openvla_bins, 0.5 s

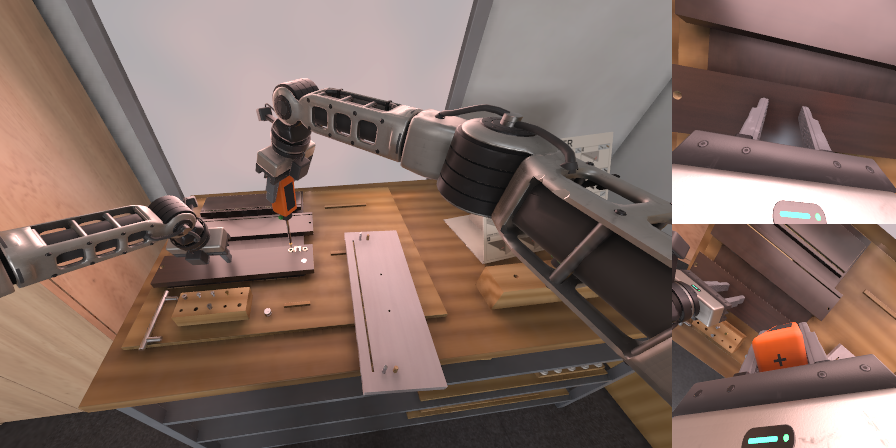R -123 -73 563, -30 56 77, 56 -55 62, 42. L -298 85 644, -2 47 88, 100 -5 5, 44. Base. Camera 542, 0 -75 -66

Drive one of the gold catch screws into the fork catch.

127 134 132 129 130 128 74 128 128 128 128 128 128 102 128 128 128
